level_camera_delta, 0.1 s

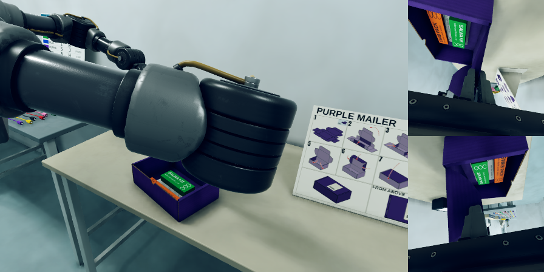R 8 386 646, -43 64 64, -75 13 -64, 0. L -101 391 840, 54 68 -49, 71 -4 71, 7. Base. Camera 567, 1 45 89, 100 -2 0

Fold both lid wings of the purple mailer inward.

R496505496499497498500 L495503494506501494498 B500500500
